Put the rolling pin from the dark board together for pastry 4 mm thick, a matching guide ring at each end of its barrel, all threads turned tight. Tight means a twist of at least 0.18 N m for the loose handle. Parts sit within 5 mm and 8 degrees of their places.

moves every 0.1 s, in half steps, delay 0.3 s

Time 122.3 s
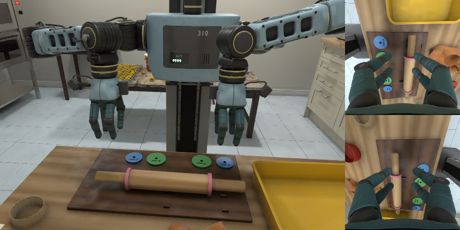C527 R462576379500600490508510599040t519472631i519528631m481528631r481472631e403532432 L536577373500599489492489401044t518530631i519470631m481470631r481530631e606508405

hold
hold
hold
hold
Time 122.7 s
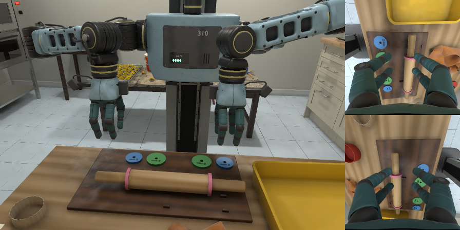C527 R462576379500600490508510599040t519472631i519528631m481528631r481472631e403532432 L536577373500599489492489401044t518530631i519470631m481470631r481530631e606508405

done
